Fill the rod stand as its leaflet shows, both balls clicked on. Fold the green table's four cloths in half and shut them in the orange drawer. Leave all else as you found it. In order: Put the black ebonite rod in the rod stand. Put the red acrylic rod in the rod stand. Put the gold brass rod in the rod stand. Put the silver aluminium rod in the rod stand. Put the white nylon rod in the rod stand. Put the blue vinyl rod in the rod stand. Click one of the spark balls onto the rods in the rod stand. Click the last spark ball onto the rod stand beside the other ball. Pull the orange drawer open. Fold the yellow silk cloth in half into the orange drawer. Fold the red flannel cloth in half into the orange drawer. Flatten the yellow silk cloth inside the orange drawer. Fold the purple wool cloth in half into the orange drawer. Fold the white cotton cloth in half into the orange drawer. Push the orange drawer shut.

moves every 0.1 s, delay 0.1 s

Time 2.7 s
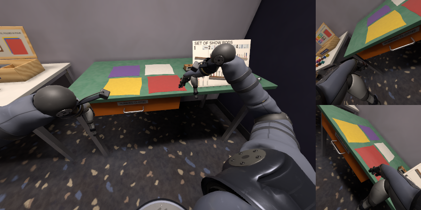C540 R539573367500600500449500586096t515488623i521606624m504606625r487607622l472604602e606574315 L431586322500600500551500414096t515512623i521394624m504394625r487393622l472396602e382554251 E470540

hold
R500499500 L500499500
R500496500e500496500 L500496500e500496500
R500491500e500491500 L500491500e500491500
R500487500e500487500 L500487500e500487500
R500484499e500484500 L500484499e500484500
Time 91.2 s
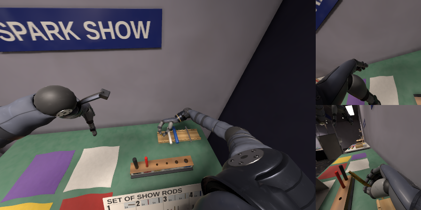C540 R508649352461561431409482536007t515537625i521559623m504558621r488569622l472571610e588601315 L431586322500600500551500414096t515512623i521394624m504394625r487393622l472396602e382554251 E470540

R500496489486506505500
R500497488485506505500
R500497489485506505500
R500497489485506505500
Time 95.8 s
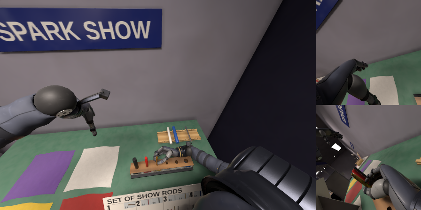C540 R500662316432501426426495567012t515534625i521562623m503561622r488571622l472573610e587624279 L431586322500600500551500414096t515512623i521394624m504394625r487393622l472396602e382554251 E470540

Ri500507501m500507502r500502500l500502500
Rt500494500i500504502m500504503r500498500l500498500
Ri500500501r500495500l500495500
Ri500499501m501500501r499495500l500495500
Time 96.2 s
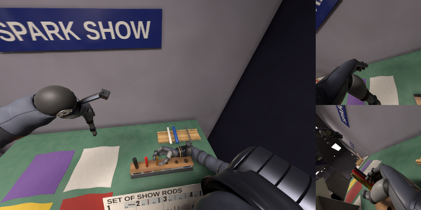C540 R500662316432501426426495567028t515525624i521569625m503568625r488573622l472575610e587624279 L431586322500600500551500414096t515512623i521394624m504394625r487393622l472396602e382554251 E470540

hold
hold
R507497508
R515494516501500500500
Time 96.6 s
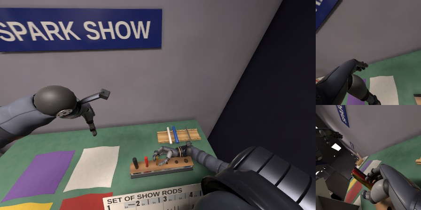C540 R500662316433501426426495567028t515525625i521568625m504568625r487569622l472571610e587624279 L431586322500600500551500414096t515512623i521394624m504394625r487393622l472396602e382554251 E470540

R522491524504499499500e509490518
R526489527507497498500
R525490525511495496500
R521491520514494495500
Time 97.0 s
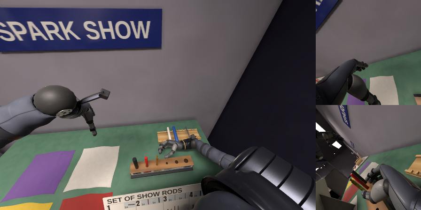C540 R510658326435509425424492565028t515525625i521568625m504568625r487569622l472571610e590620286 L431586322500600500551500414096t515512623i521394624m504394625r487393622l472396602e382554251 E470540

R518491518515494495500
R517491517515494494500
R517492517515494494500
R518492517515494495500
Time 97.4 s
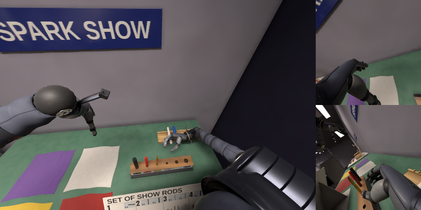C540 R518656334443531424418485555028t515525625i521568625m504568625r487569622l472571610e594614293 L431586322500600500551500414096t515512623i521394624m504394625r487393622l472396602e382554251 E470540

R518492517515493495500
R518492517515493494500
R517492516515494494500
R517492515515494495500
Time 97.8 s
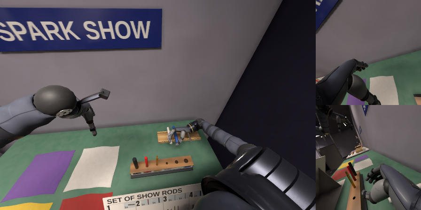C540 R526653341454551428412481543028t515525625i521568625m504568625r487569622l472571610e597608299 L431586322500600500551500414096t515512623i521394624m504394625r487393622l472396602e382554251 E470540

R517492516515494495500e507484511
R518493517515494495500e507483511
R518495516515494494500
R517497515515494494500
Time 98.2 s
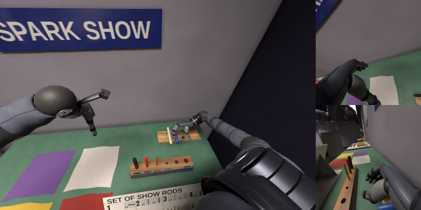C540 R534651349464570438407479531028t515525625i521568625m504568625r487569622l472571610e600602303 L431586322500600500551500414096t515512623i521394624m504394625r487393622l472396602e382554251 E470540

R517501515515494495500
R517505515515494495500
R517508515515494494500
R518510515515494494500
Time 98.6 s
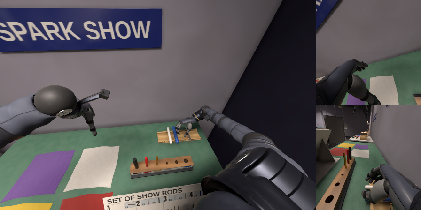C540 R542653356475584453403482518028t515525625i521568625m504568625r487569622l472571610e601598306 L431586322500600500551500414096t515512623i521394624m504394625r487393622l472396602e382554251 E470540

R518511514515493495500
R517510514515493495500
R517510514515494494500
R518511514515494494500
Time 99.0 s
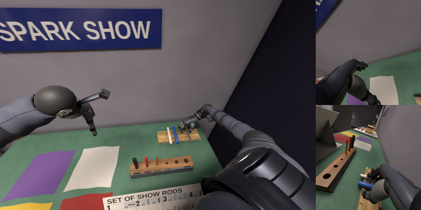C540 R550658363486595471401487505028t515525625i521568625m504568625r487569622l472571610e601596307 L431586322500600500551500414096t515512623i521394624m504394625r487393622l472396602e382554251 E470540

R518512514515494494500
R518512514515494495500
R517517514515494495500
R515523513514495495500
